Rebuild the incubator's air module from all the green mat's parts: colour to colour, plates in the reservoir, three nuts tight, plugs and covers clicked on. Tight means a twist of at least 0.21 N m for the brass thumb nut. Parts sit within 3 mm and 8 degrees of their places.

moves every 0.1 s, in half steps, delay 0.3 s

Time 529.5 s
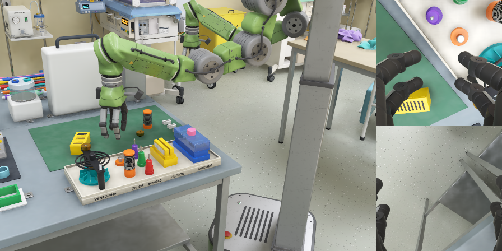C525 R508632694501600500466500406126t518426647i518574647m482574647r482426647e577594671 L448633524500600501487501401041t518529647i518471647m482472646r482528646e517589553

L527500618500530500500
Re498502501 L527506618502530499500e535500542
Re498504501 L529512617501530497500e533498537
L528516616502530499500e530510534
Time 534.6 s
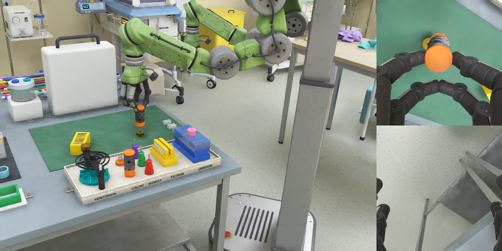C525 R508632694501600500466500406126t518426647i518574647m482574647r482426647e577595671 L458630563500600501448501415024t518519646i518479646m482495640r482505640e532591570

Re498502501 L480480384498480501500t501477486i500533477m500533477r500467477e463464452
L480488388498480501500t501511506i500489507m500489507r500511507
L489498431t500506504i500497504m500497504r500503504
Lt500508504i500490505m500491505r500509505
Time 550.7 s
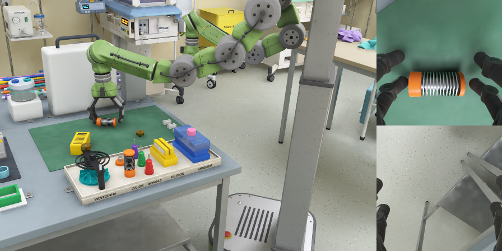C525 R508644695501600500466500406126t518426647i518574647m482574647r482426647e577608671 L429655594506600499600494501079t518547646i518452647m482453647r482547646e501602582

L509460484486558509500t500499500i500502500m500502500r500498500
L512468476483572513500t500488497i500518496m500518496r500481496
L516476473483576513500t500498500i500502500m500502500r500498500
L516484475481576513500i500502500m500502500r500498500
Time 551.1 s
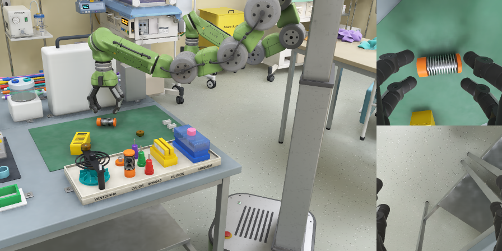C525 R508644695501600500466500406126t518426647i518574647m482574647r482426647e577608671 L428644592501600494598498480053t518534647i518464647m482465647r482535646e501600582

L511492483480572522500t500484496i500522494m500522493r500479494
L508500493480568531500t500500501i500500501m500500501r500501501
Re498502501 L508506499479564540500t500502501m500497501e596552488
L510510503481560546500i500488503
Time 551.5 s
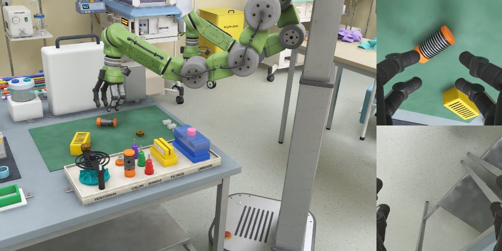C525 R508644695501600500466500406126t518426647i518574647m482574647r482426647e577608671 L430639587483597485571502430045t518530646i518470646m482470646r482529646e510604582

L511514507482558549500
L511520507484554549500
L509518507489544538500
L507514506493530526500
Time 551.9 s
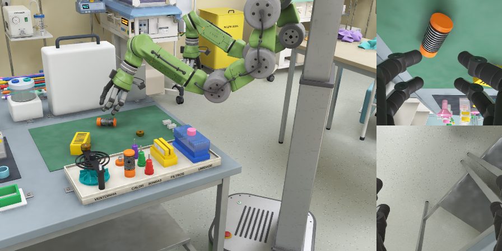C525 R508644695501600500466500406126t518426647i518574647m482574647r482426647e577608671 L431641587448584488529505404042t518529647i518471647m482472646r482528647e530615579

L503510503495516515500
hold
L502500499501500502500
hold
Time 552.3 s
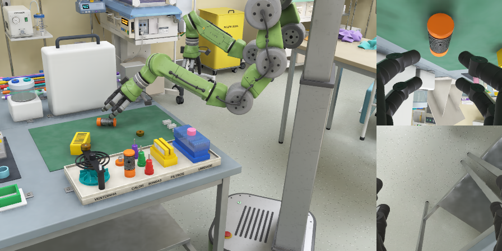C525 R508644695501600500466500406126t518426647i518574647m482574647r482426647e577608671 L432644589427568501499500400043t518530647i518470647m482471646r482529647e549624574

hold
L501508497501500502500
L499516498501500504500
L500522500500500504500
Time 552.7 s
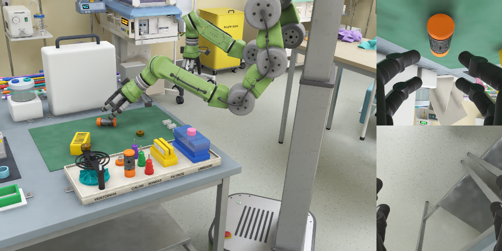C525 R508644695501600500466500406126t518426647i518574647m482574647r482426647e577608671 L432644589426567501499500400043t518530647i518470647m482471646r482529647e551624574

L502526499500500504500
L502526499
L502524499
L502516499
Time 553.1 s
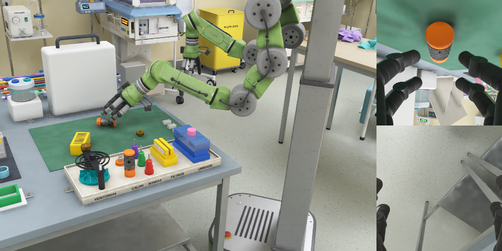C525 R508644695501600500466500406126t518426647i518574647m482574647r482426647e577608671 L431648588424565501498500400043t518530647i518470647m482471646r482529647e552625574

L502510499
L502504499
hold
hold
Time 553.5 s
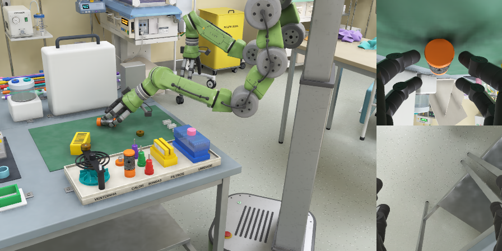C525 R508644695501600500466500406126t518426647i518574647m482574647r482426647e577608671 L431653588424564501498500400043t518530647i518470647m482471646r482529647e554626573

Lt500494500i500506500m500505500r500494500
Lt500489500i500511500m500511500r500489500
Lt500488500i500512500m500512500r500488500
Lt500489500i500512500m500512500r500488500
Lt500495498i500508497m500505498r500494498
Lt500486493i500523490m500517492r500482491
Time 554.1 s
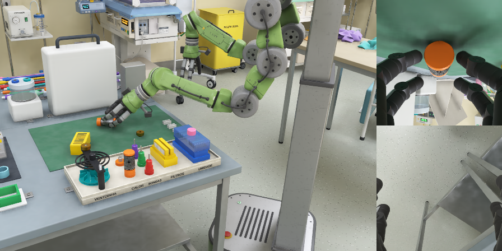C525 R508644695501600500466500406126t518426647i518574647m482574647r482426647e577608671 L431653588424564501498500400034t518524647i518474647m482474647r482525647e554626573

Lt500476488i500536481m500527484r500472484
Lt500473487i500537480m500527484r500473484
Lt500471486i500539479m500522488r500479488
hold
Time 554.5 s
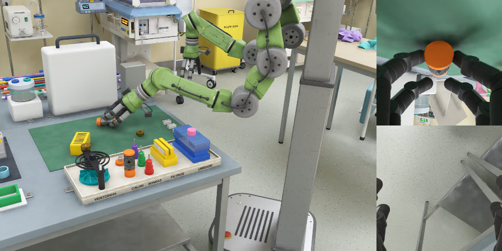C525 R508644695501600500466500406126t518426647i518574647m482574647r482426647e577608671 L432653588424565501498500400026t518521647i518478647m482487644r482512644e554626573

hold
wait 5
L500480500500498496500
L500460500498500488500
L497452497494512477500
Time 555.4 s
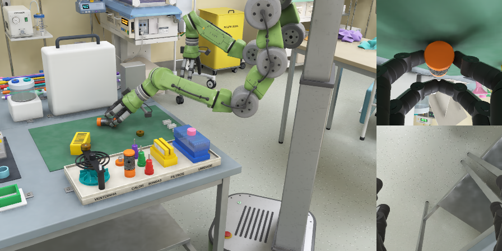C525 R508644695501600500466500406126t518426647i518574647m482574647r482426647e577608671 L431653588424564501498500400024t518520646i518479646m482495641r482505641e554626573

L496454495488526468500
L497460492485538465500
L498468490484542463500
L498474488482544464500
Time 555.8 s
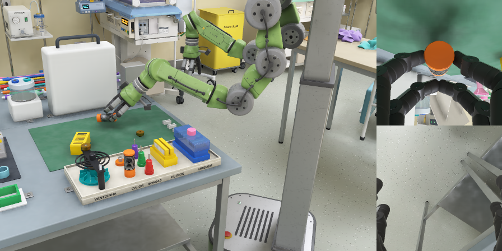C525 R508644695501600500466500406126t518426647i518574647m482574647r482426647e577608671 L431647588430571502495498400024t518520646i518479646m482495641r482505641e548624574

L499476485482544464500
L501480485482544464500
L501484485482544464500
L501488487482544464500
